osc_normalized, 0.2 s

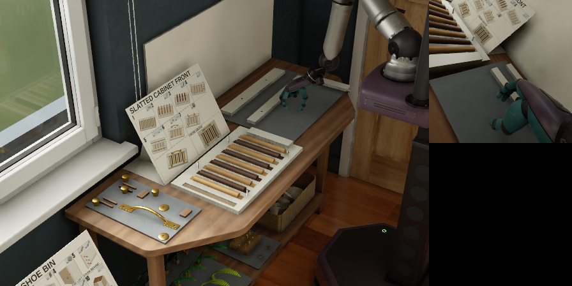R 476 -32 67, 4 2 -100, 90 43 4, 44, tips 15 17 124, 24 76 125, 7 77 125, -10 40 66, -21 39 60. Base. Camera -543 1997 1382, 48 -69 -55, -83 -56 -1

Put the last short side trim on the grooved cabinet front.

[0.002, -0.150, -0.001, -0.001, 0.005, -0.224, 0.08, 0.000, 0.000, 0.000, 0.000, 0.000, 0.000, 0.000, 0.000, 0.000, 0.000, 0.000, 0.000, 0.000, 0.000, 0.000, 0.000, 0.000, 0.000]
